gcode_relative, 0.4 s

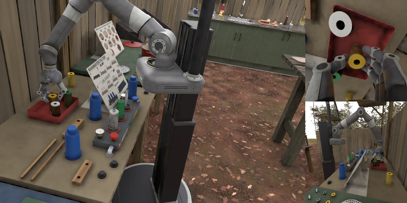R 603 -197 94, 0 0 -100, 99 -16 0, 42, tips 0 -32 176, 30 26 177, 0 33 179, -30 26 177. Base. Camera 406 1116 813, -25 -84 -48, -97 22 12

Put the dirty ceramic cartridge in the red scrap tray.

G91 G1 X0.0 Y0.0 Z0.0 A0.0 B0.0 C-0.5 S41.1
M100 (thumb) 0.0 -6.4 1.8
M100 (index) 0.0 1.3 0.1
M100 (middle) 0.0 9.5 1.8
